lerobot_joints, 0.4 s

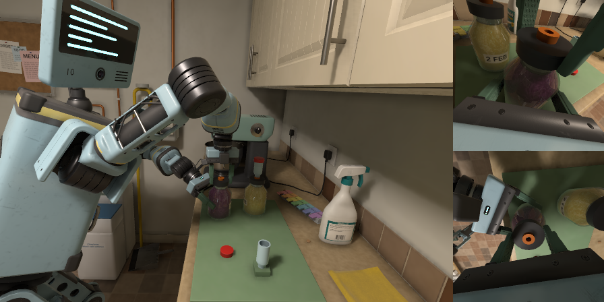R joints -12 141 31 109 -55 65 161, 462 -284 150, 0 0 -100, 86 -51 0, 60. L joints 96 -3 -91 85 45 -27 31, 461 -282 67, 25 -87 -42, -96 -27 0, 86. Torso joints 441. Base. Camera -61 -856 478, 66 70 -27, 74 -67 6
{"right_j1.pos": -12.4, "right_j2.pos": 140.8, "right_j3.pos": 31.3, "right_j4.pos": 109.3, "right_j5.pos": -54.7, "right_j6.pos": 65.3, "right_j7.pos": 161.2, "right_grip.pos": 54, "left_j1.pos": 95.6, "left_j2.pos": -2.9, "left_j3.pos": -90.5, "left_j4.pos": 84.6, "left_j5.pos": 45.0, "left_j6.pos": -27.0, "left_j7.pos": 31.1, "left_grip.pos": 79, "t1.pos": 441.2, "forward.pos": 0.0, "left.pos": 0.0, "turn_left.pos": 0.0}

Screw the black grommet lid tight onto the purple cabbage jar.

{"right_j1.pos": -12.6, "right_j2.pos": 140.9, "right_j3.pos": 31.4, "right_j4.pos": 108.7, "right_j5.pos": -54.1, "right_j6.pos": 66.0, "right_j7.pos": 160.7, "right_grip.pos": 68, "left_j1.pos": 95.5, "left_j2.pos": -2.8, "left_j3.pos": -90.6, "left_j4.pos": 84.7, "left_j5.pos": 44.9, "left_j6.pos": -26.8, "left_j7.pos": 31.0, "left_grip.pos": 70, "t1.pos": 441.2, "forward.pos": 0.0, "left.pos": 0.0, "turn_left.pos": 0.0}
